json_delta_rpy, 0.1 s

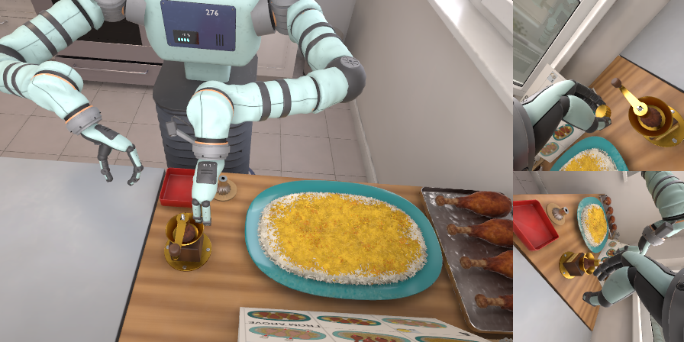R 532 -105 186, 45 2 -89, 3 100 4, 34, tips 13 16 104, 18 63 105, 4 63 105. L 599 75 184, 0 0 -100, -100 -4 0, 17, tips 12 -24 104, 19 -55 106, 3 -54 105. Base. Camera 968 152 728, -66 3 -75, -4 100 7

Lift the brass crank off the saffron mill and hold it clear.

{"right": {"position": {"x": 3.1, "y": 17.5, "z": -1.3}, "rotation": {"roll": -0.1, "pitch": -0.5, "yaw": -0.5}}, "left": {"position": {"x": 4.3, "y": 13.4, "z": -6.8}, "rotation": {"roll": 0.0, "pitch": -0.1, "yaw": -3.8}, "grip": 0.03}}
